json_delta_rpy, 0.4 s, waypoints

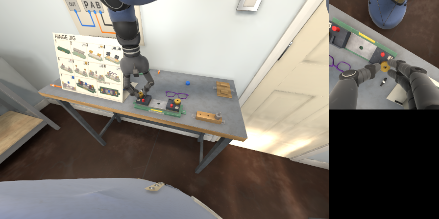R 475 297 84, 1 0 -100, -54 84 -1, 16, tips 0 -19 175, 15 18 177, -15 20 178. Base. Camera 128 29 427, 61 25 -75, 38 -93 0

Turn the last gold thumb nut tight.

{"arm": {"position": {"x": -2.8, "y": 1.0, "z": -1.6}, "rotation": {"roll": 0.1, "pitch": 0.3, "yaw": -43.9}, "grip": 0.00, "thumb": {"thumb_x": 0.0, "thumb_y": 2.2, "thumb_z": -0.3}, "index": {"index_x": 0.0, "index_y": -2.1, "index_z": -0.4}, "middle": {"middle_x": 0.0, "middle_y": -4.5, "middle_z": -1.0}}}
